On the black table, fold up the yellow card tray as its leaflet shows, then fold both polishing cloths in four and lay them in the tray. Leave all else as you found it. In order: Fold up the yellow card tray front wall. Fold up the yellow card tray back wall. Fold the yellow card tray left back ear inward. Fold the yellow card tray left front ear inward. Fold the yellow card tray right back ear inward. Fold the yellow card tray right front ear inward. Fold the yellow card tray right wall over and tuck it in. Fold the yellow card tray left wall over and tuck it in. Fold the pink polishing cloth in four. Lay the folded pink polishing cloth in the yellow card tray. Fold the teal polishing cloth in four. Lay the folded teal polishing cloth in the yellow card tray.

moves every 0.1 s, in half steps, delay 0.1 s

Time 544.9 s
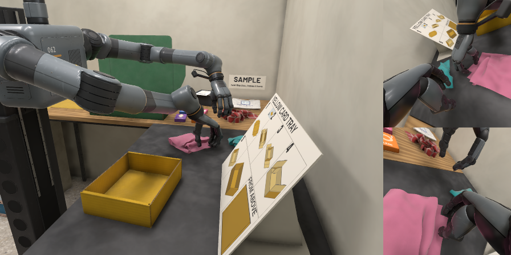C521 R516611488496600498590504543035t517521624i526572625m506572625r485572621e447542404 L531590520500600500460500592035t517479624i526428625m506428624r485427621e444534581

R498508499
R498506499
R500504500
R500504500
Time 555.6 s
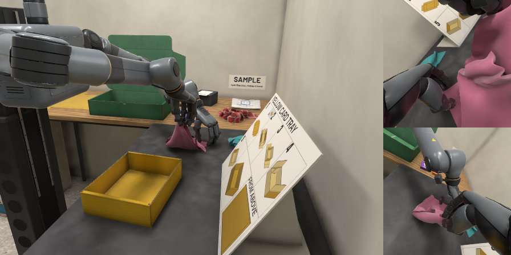C521 R492583469499600500554500584000t517542621i524557624m506556624r487552621e434520373 L516613496498600502418498557027t517475624i526430625m506432624r486432621e440550578

Li500505500m500505500r500506500
L497502503t500495500i500505500m500505500r501506500
Lt500495500i500505500m500505500r501506500e499494504
Lt500495500i500505500m500505500r501506500
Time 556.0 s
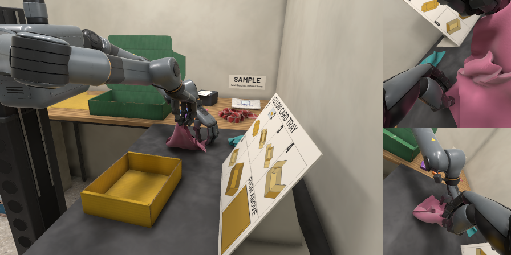C521 R492582469499600500554500584000t517542621i524557624m506556624r487552621e434520373 L515613496498600502418498557017t517471624i525436625m506438625r486439621e440550579

L499502502t500494500i499505500m500505500r501506500
L499502502t500493500i499505500m500505500r501506500
L499502502t500493500i499506500m500505500r501506500
L497504501t500493499i499506500m500505500r501506499
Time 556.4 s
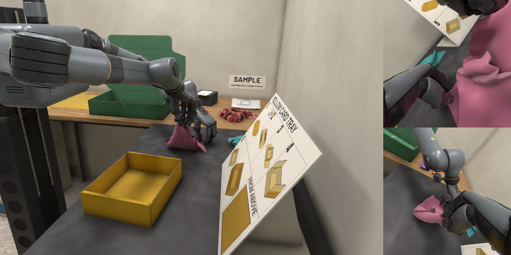C521 R492582470499600500554500584000t517542621i524557624m506556624r487552621e434520373 L515613496498600502418497557005t517465624i524442625m506444625r487447622e440549579

Lt500492499i499506500m500505500r500505499
L499504502t500492499i499507499m500506499
Lt501495499i500505499m500503499
Lt501489497i499507498m500505498
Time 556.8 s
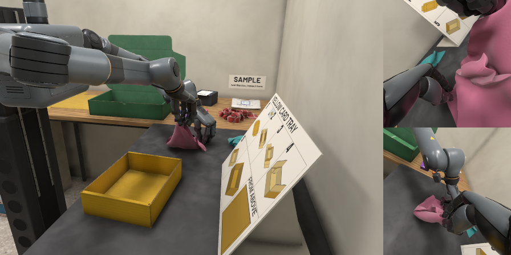C521 R492582469499600500554500584000t517542621i524557624m506556624r487552621e434520373 L514613496498600502418498557000t516463625i524446626m506447626r487452621e439549579

Lt502484495i499510497m500507497
Lt502481494i499510496
L499504502500500500500
hold
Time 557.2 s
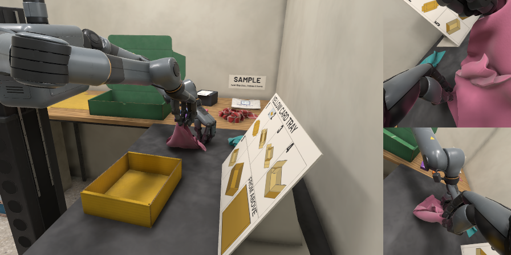C521 R492582469499600500554500584000t517542621i524557624m506556624r487552621e434520373 L514613496498600502418498557000t516463625i524448625m506447626r487453621e439549579

hold
hold
L500490500499502497500
L500478500499504497500
L501468498499508497500
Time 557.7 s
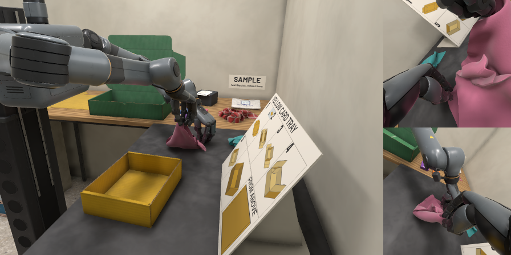C521 R492583470499600500554500584000t517542621i524557624m506556624r487552621e434520373 L514611497500600501419499558000t516462625i524447625m506447627r487453621e439548580

L501468496498512499500
L503468497500514500500
L503470497500514500500
L503472499500514500500
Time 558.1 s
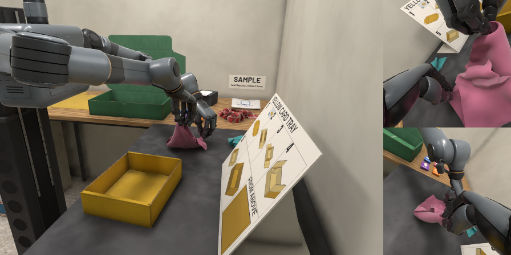C521 R492583470499600500554500584000t517542621i524557624m506556624r487552621e434520373 L515604496500600501425500566000t516462625i524447625m506447627r487453621e440544581

L503474499500514500500
L503476499500512500500
L503478499499512502500
L503482499499510502500
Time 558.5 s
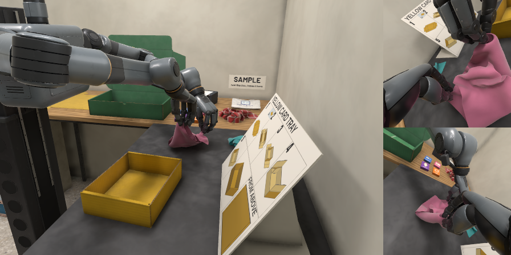C521 R492583470499600500554500584000t517542621i524557624m506556624r487552621e434520373 L515600496500600500430500572000t516462625i524447625m506447627r487453621e441541582

L504484500500508500500
hold
L500498500500502500500
L500500500
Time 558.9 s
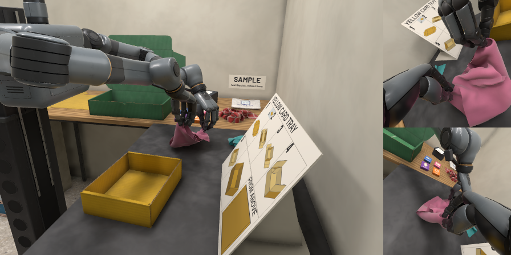C521 R492583470499600500554500584000t517542621i524557624m506556624r487552621e434520373 L516598496500600500434500575000t516462625i524447625m506447627r487453621e442539582

hold
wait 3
R496496500500498500500 L501492498500504500500
R491492501 L501484496500510500500
R489488502500496500500 L501478496500512500500
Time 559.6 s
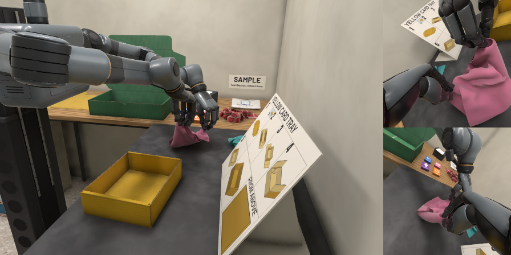C521 R492582470499600500553500585000t517542621i524557624m506556624r487552621e434519372 L516596495500600500437500577000t516462625i524447625m506447627r487453621e443538582

R489488502500494500500 L502476494500514500500
R487486501 L502474494500514500500e513480494
R486484503500496500500 L503472493500514500500
R484482503500494500500 L500470494500516500500
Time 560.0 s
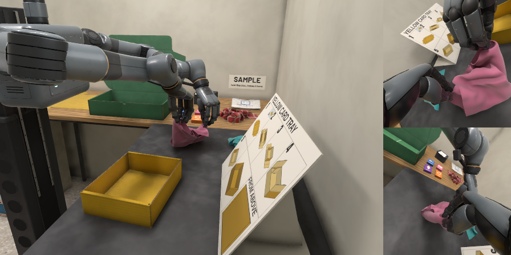C521 R489579470499600500550500586000t517542621i524557624m506556624r487552621e433518372 L517591494500600500445500583000t516462625i524447625m506447627r487453621e445534581

R484480503500494500500 L501468492500518500500
R483478504500494500500 L503466493500518500500
R482478504500492500500 L502466490500518500500
R482476504500492500500 L502464490500518500500
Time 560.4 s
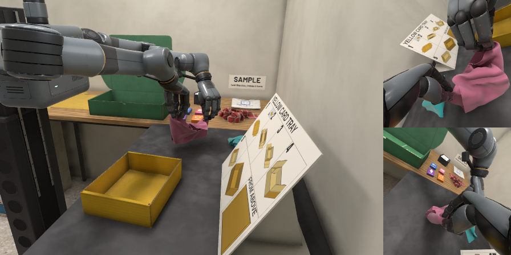C521 R485575471499600500546500589000t517542621i524557624m506556624r487552621e432516371 L517584492500600500456500590000t516462625i524447625m506447627r487453621e447532579

R482474504500494500500e495482496 L502462490500518500500
R482474504500494500500e496480499 L500460489500518500500
R479474505500492500500 L497460490501520503500
R479472505500492500500 L499460491501518503500
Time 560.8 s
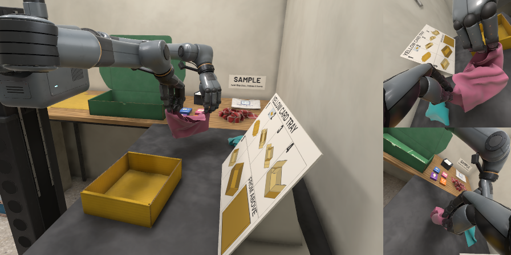C521 R481569472500600500541500591000t517542621i524557624m506556624r487552621e431512370 L517575490500600500469500595000t516462625i524447625m506447627r487453621e449529577

R479470505499492502500 L500458489500518500500
R478468507499492502500 L498460489500518500500
R479466509502492501500 L498458489500520500500
R479466511500492500500 L498458489500520500500
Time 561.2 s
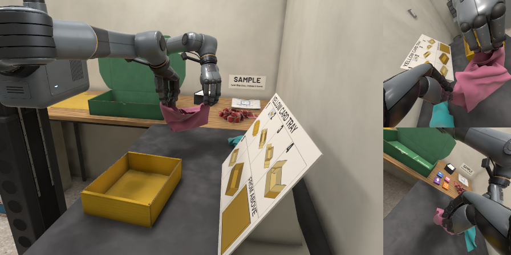C521 R477562473499600500536500593000t517542621i524557624m506556624r487552621e430509369 L517567488500600500483500599000t515462625i524447625m506447627r487453621e452527574

R478466513500492500500 L497458486500518500500
R479464516500492500500 L497458486500518500500
R481462516500492500500 L496458488500518500500
R480462518500492500500 L496460488500516500500e512478485
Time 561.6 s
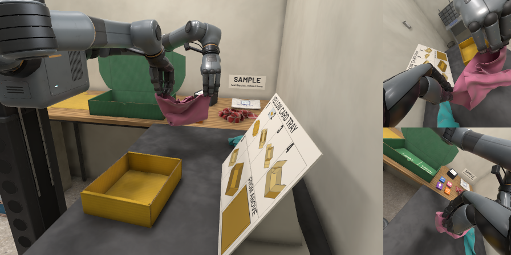C521 R472555476500600500530500595000t517542621i524557624m506556624r487552621e431506370 L516558485500600500497500600000t515462625i524447625m506447627r487453621e456525570

R483464517501492503500e505480510 L496458488500514500500e513478483
R485464516501494503500 L496458488500512500500
R485462516500494500500 L496460488500512500500
R488464515500494500500 L497462490500510500500
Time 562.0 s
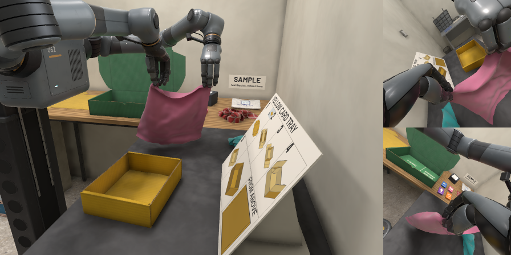C521 R469547480499600500525500597000t517542621i524557624m506556624r487552621e432502372 L516549482500600500506500600000t515462625i524447625m506447627r487453621e458521566

R491464514500494500500 L497462490500508500500
R491466512500496500500 L495462490500506500500
R492466510500496500500 L497464490502506501500
R492470510 L496464492500506500500
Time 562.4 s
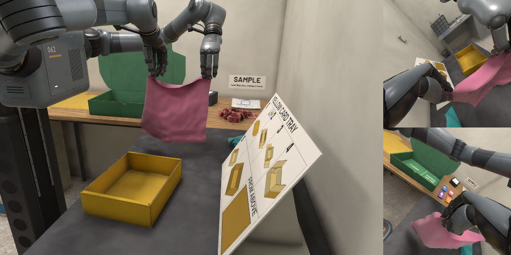C521 R467540482499600500522500598000t517542621i524557624m506556624r487552621e433500374 L515541480500600501512499599000t515462625i524447625m506447627r487453621e460518563

R494470511500496500500 L496466492500504500500
R495472509 L496470492500504500500
R496472509500498500500 L496472494
R497476507500498500500 L498474495500502500500
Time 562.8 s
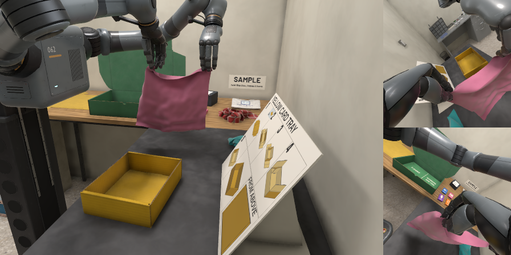C521 R466534484499600500520500598000t517542621i524557624m506556624r487552621e434498376 L514534479500600500515500599000t515462625i524447625m506447627r487453621e461516560

R498480506 L498478495
R499486504
hold
L500500500
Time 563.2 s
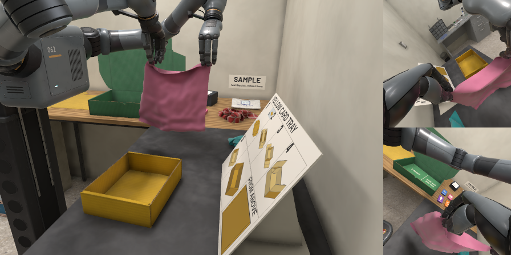C521 R466531485500600500519500598000t517542621i524557624m506556624r487552621e434497377 L514531478500600500515500599000t515462625i524447625m506447627r487453621e462515559

hold
hold
hold
hold
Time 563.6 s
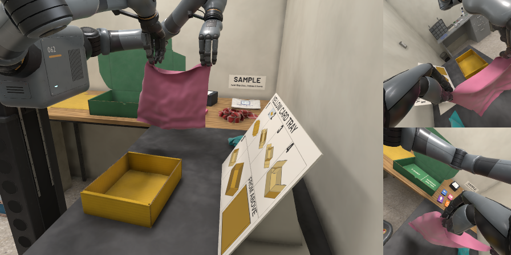C521 R466531485499600500519500598000t517542621i524557624m506556624r487552621e434497377 L514531478500600500515500599000t515462625i524447625m506447627r487453621e462515559

hold
hold
hold
hold
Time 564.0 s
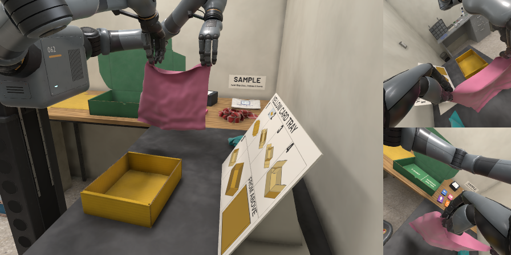C521 R466531485499600500519500598000t517542621i524557624m506556624r487552621e434497377 L514531478500600500515500599000t515462625i524447625m506447627r487453621e462515559

R498500499
hold
hold
hold
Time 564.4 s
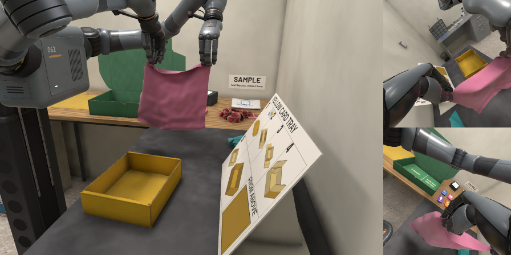C521 R465531485499600500519500598000t517542621i524557624m506556624r487552621e434497377 L514531478500600500515500599000t515462625i524447625m506447627r487453621e462515559

hold
hold
hold
hold
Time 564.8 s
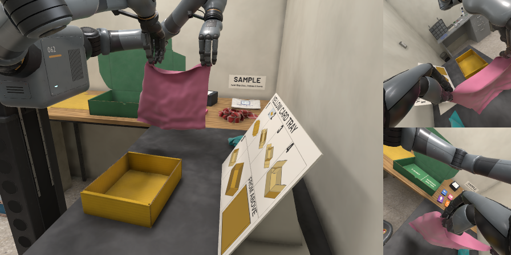C521 R465531485499600500519500598000t517542621i524557624m506556624r487552621e434497377 L514531478500600500515500599000t515462625i524447625m506447627r487453621e462515559

hold
hold
hold
hold
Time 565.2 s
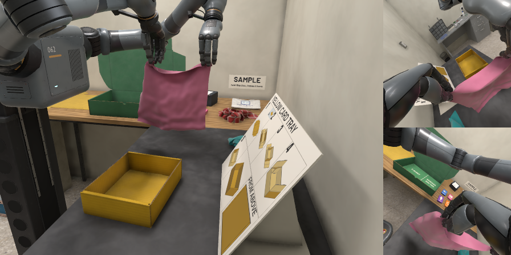C521 R465531485499600500519500598000t517542621i524557624m506556624r487552621e434497377 L514531478500600500515500599000t515462625i524447625m506447627r487453621e462515559

hold
hold
hold
hold
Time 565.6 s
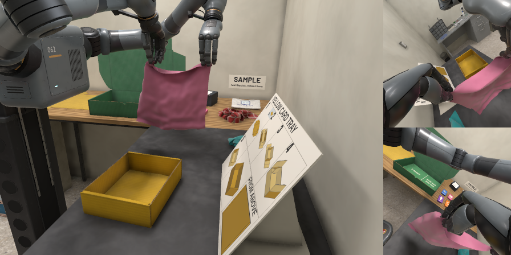C521 R465531485499600500519500598000t517542621i524557624m506556624r487552621e434497377 L514531478500600500515500599000t515462625i524447625m506447627r487453621e462515559

hold
hold
hold
hold
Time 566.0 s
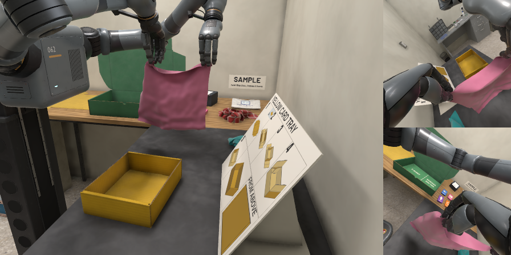C521 R465531485499600500519500598000t517542621i524557624m506556624r487552621e434497377 L514531478500600500515500599000t515462625i524447625m506447627r487453621e462515559

hold
hold
hold
hold
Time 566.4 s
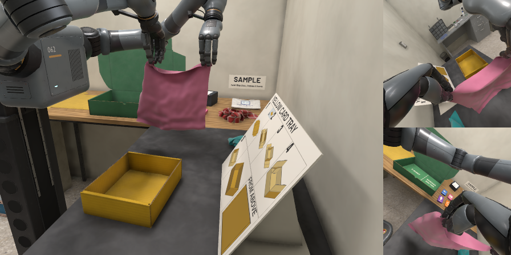C521 R465531485499600500519500598000t517542621i524557624m506556624r487552621e434497377 L514531478500600500515500599000t515462625i524447625m506447627r487453621e462515559

R502502490e493500491 L500500489
R501506479e487500484 L500500477
R502510473e484504479 L500502470497500501500
R500510470e484506479 L501504468
R500512470e482508478 L499508468
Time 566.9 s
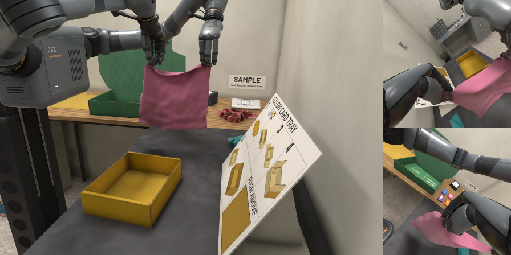C521 R466533480499600500519500598000t517542621i524557624m506556624r487552621e431498373 L514532473500600499515501599000t515462625i524447625m506447627r487453621e463515556

R502514471e482510478 L499508468498500499500
R501514468e481510478 L501508464
R502516467e481510478 L501510464496500499500
R502520467e479510477 L501512464496500500500
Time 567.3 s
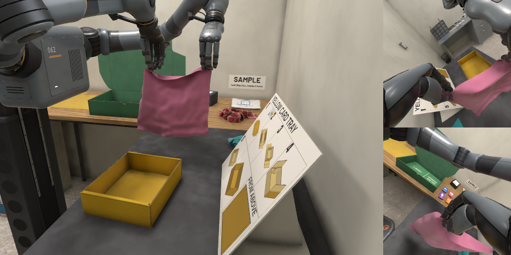C521 R466536474500600500519500598000t517542621i524557624m506556624r487552621e427500369 L514534466500600498515502599000t515462625i524447625m506447627r487453621e465516551

R500520466e477510476 L501514462
R500522466e475510476 L500516461497500501500
R501522464 L500518461
R501526462 L500522460496500499500
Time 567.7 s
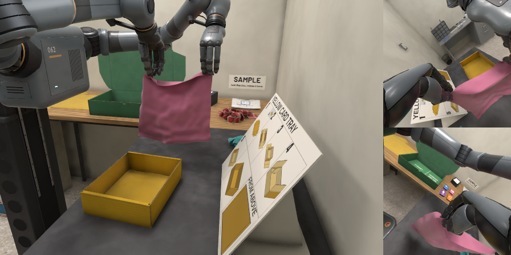C521 R466540467500600500519500598000t517542621i524557624m506556624r487552621e422502364 L514537458499600496515504599000t515462625i524447625m506447627r487453621e467517546

R502528460 L499524457496500500500
R500532460 L499530457496500500500e506508479
R500534461 L500532460496500500500
R500538470 L501534468
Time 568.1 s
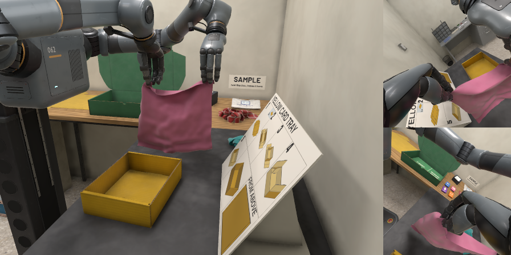C521 R466547458499600500519500598000t517542621i524557624m506556624r487552621e415505359 L515543448499600494515507599000t515462625i524447625m506447627r487453621e468519541

R502540484 L501538481496500499500
R502542505496500500500 L502542505496500500500
R505542527493500502500e530506516 L505542527496500500500
R508536541493498502500 L508536541496500500500
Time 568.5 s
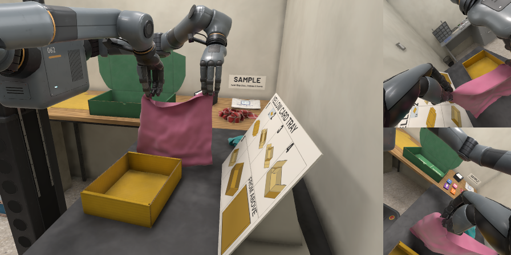C521 R467555456499600498519502598000t517542621i524557624m506556624r487552621e417507360 L515551446498600491515509598000t515462625i524447625m506447627r487453621e467524542

R508530546494500500500 L510528547496500500500
R508522548 L509522550496500500500
R507518550498500499500 L508518552496500500500
R506518552497500501500 L509518555
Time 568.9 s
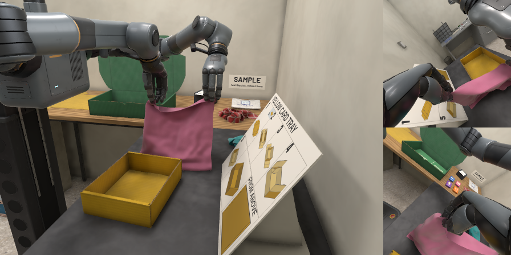C521 R469561466498600495519506598000t517542621i524557624m506556624r487552621e427510366 L517557456498599488515512598000t515462625i524447625m506447627r487453621e465529550

R508518548496500500500 L509516550
R506510530 L507510533
L502504511
R499500497
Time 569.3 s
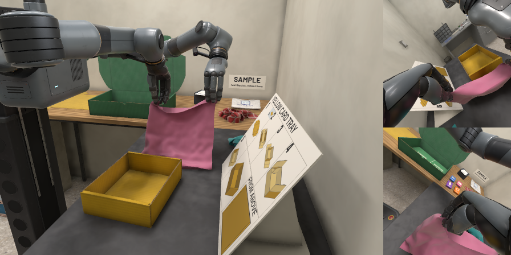C521 R470564474498600492519508598000t517542621i524557624m506556624r487552621e433511372 L519560465498599487515513598000t515462625i524447625m506447627r487453621e463530555

R497500497503500499500
hold
hold
hold
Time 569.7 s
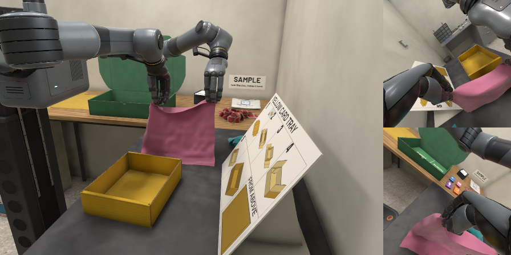C521 R470564473498600493519507598000t517542621i524557624m506556624r487552621e432511371 L518560464498599487515513598000t515462625i524447625m506447627r487453621e463530554

hold
L498498499
L498498499
hold
